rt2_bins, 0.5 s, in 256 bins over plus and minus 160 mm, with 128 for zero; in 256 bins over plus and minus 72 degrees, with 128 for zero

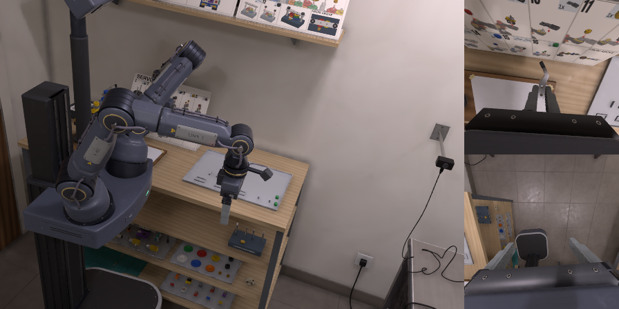R 528 -189 359, 0 0 -100, 0 -100 0, 110. L 25 583 147, 0 0 -100, 100 -5 0, 13. Base. Camera 665 -1159 1136, -13 84 -52, 97 23 13

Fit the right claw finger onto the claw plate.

0 128 128 128 128 128 128 0 44 165 158 128 128 124 255 128 128 128
